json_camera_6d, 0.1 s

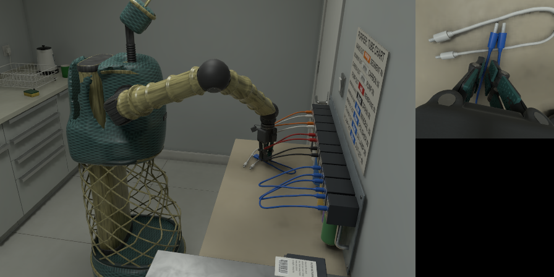R 277 86 1793, 0 91 42, 80 -25 55, 13. Base. Camera 1688, 0 -91 -41
{"arm": {"position": [0.277, 0.086, 1.793], "rotation": [-0.601, -0.334, 0.726, 0.800, -0.247, 0.548], "gripper": 0.013}, "base": [0.000, 0.000, 0.000]}

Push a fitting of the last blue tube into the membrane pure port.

{"arm": {"position": [0.276, 0.095, 1.797], "rotation": [-0.601, -0.325, 0.730, 0.799, -0.249, 0.547], "gripper": 0.013}, "base": [0.000, 0.000, 0.000]}
